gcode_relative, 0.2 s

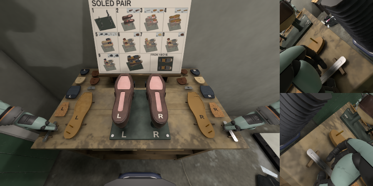R 372 -386 4, 0 0 -100, -1 100 0, 14, tips 14 21 90, 14 58 91, 5 36 62. L 369 385 4, 0 0 -100, 0 100 0, 14, tips 14 -21 91, 14 -58 92, 5 -37 62. Base. Head 0 33. Camera 236 0 418, 64 0 -77, 0 -100 0

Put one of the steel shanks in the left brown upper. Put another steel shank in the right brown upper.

T1 G91 G1 X0.0 Y0.0 Z0.0 A0.0 B0.0 C0.0 S6.4
T1 M100 (thumb) 1.0 4.0 0.0
T1 M100 (index) 1.0 -4.0 0.0
T2 G91 G1 X0.0 Y0.0 Z0.0 A0.0 B0.0 C0.0 S6.8
T2 M100 (thumb) 1.0 -4.0 0.0
T2 M100 (index) 1.0 3.0 0.0
